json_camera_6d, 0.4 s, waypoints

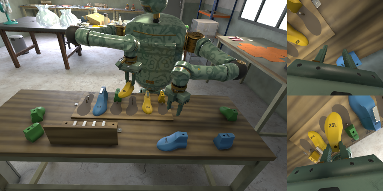R -74 -72 850, -6 82 57, -92 -26 28, 25. L 148 72 762, -5 82 57, 65 46 -60, 49. Base. Camera 590, 5 -82 -57
{"right": {"position": [-0.074, -0.072, 0.850], "rotation": [-0.380, 0.514, -0.769, -0.923, -0.263, 0.280], "gripper": 0.025}, "left": {"position": [0.148, 0.072, 0.762], "rotation": [0.755, -0.343, 0.558, 0.653, 0.463, -0.599], "gripper": 0.049}, "base": [0.000, 0.000, 0.000]}

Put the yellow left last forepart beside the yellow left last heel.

{"right": {"position": [0.079, -0.057, 0.852], "rotation": [0.000, 0.570, -0.821, -0.999, -0.040, -0.028], "gripper": 0.015}, "left": {"position": [0.274, 0.120, 0.703], "rotation": [0.939, -0.162, 0.305, 0.342, 0.549, -0.763], "gripper": 0.049}, "base": [0.000, 0.000, 0.000]}
